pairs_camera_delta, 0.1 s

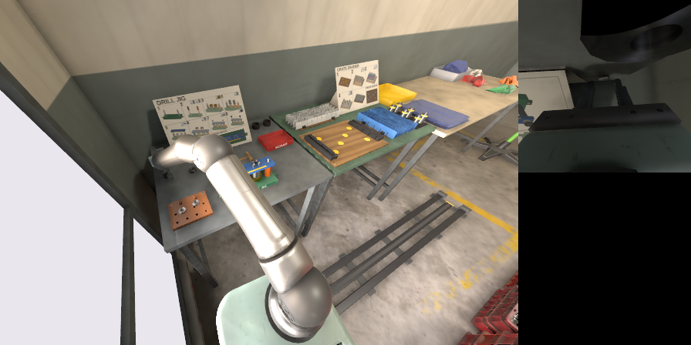R -482 -84 877, -46 -16 87, -84 39 -37, 36. Base. Head -22 46. Camera 600, 0 -69 -72

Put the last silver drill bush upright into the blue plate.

position x=-7 y=-3 z=+14 | base forward=+0 left=+0 turn_left=+0.0 | head pan=+0.1 tilt=+0.0
